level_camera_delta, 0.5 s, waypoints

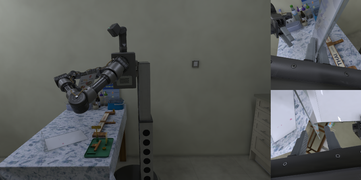R -563 394 1519, 34 47 -81, 57 -79 -22, 40. L -455 302 1378, 17 37 91, 84 43 -33, 4. Base. Camera 705, -1 23 97, 100 3 0

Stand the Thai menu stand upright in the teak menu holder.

R488488517500500500530 L566562535499496480496
